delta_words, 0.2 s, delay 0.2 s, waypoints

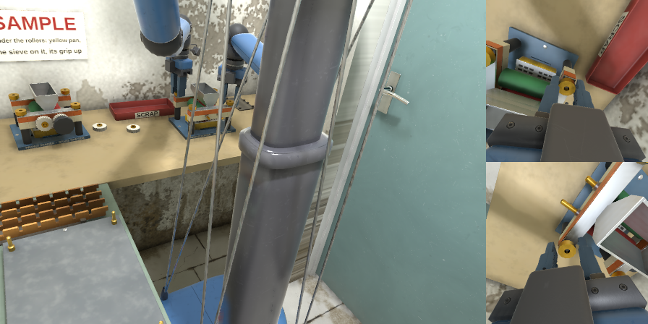R 11 455 1163, 0 100 0, -97 0 24, 37. L -177 454 1194, 0 100 0, -69 1 72, 27. Base. Camera 572, 6 51 86, 99 -12 0

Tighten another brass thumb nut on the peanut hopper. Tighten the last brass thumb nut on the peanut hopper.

R right 1 tipaway 0 close 18 L right 1 down 1 tipaway 0 close 6 B500499500
